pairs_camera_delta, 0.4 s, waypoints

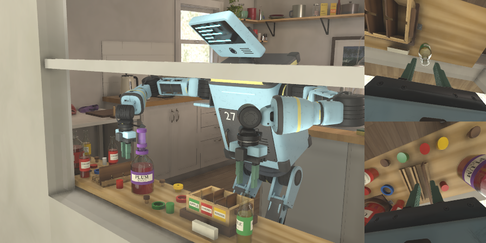R -266 161 1793, -1 98 17, 63 14 -76, 26. L 202 188 1185, 0 99 17, 70 12 -70, 44. Base. Camera 599, 0 -98 -18

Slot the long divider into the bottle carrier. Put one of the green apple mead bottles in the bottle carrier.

R: position x=+1 y=+43 z=+7 rotation rx=+0.1 ry=+0.0 rz=+0.0 | L: position x=-3 y=+45 z=+5 rotation rx=+0.1 ry=+0.0 rz=-0.1 | base forward=+0 left=+0 turn_left=+0.0
